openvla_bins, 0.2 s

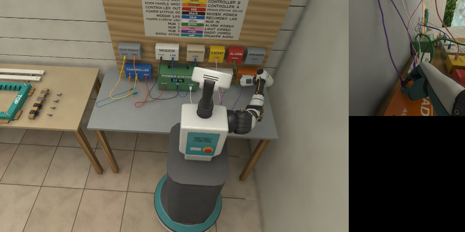R 501 -247 1772, -4 -15 99, -100 6 -4, 0, tips 17 36 124, 16 58 125, 7 45 63, -10 43 56, -22 41 51. Base. Camera 2168, 1 -60 -80

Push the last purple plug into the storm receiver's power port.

129 128 127 128 128 128 0 128 128 127 128 128 128 128 128 128 128 128 128 128 128 128 128 128 128
